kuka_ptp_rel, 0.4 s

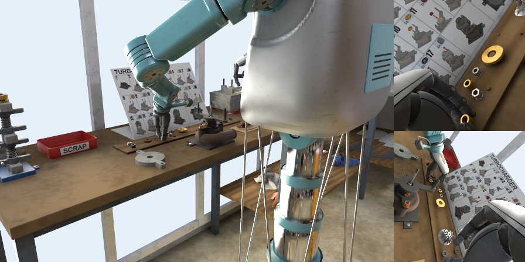R joints 19 46 -20 123 57 -76 -5, 404 -216 202, 0 0 -100, 71 70 0, 11, tips 15 29 124, 15 65 125, 6 44 75. L joints 56 29 -90 78 30 -39 53, 516 123 24, 0 0 -100, -93 36 0, 10, tips 15 -34 124, 24 -58 126, 6 -59 125. Torso joints 455. Base. Camera -413 838 406, 69 -66 -30, -69 -72 0

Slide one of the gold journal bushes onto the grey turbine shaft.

R: GRIP(11.1)
L: GRIP(0.0)
L: SET_thumb({thumb_x 0.8, thumb_y -4.1, thumb_z -1.4})
L: SET_index({index_x -0.5, index_y 1.0, index_z -0.4})
L: SET_middle({middle_x 0.0, middle_y -1.2, middle_z -0.6})
